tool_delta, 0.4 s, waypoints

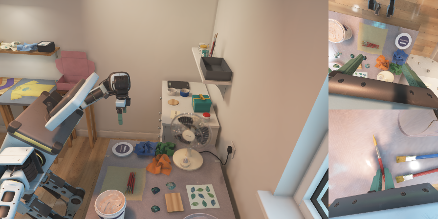R -253 1111 302, -1 100 0, -2 0 -100, 9. L -190 723 1098, 0 100 0, 3 0 100, 110. Base. Camera 1129, 3 52 86, 100 -6 0

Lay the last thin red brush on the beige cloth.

R506471395500500481498 L500500500 B500500500
